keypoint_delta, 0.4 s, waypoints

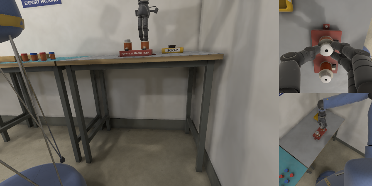R 36 -62 914, 0 100 0, -20 0 -98, 26, tips 0 -24 176, 15 24 178, -15 25 178. Base. Camera 845, -2 31 95, 100 5 0

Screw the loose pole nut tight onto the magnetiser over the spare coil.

R501500499518499471484499528t500520492i500486495m500484495 B500500500
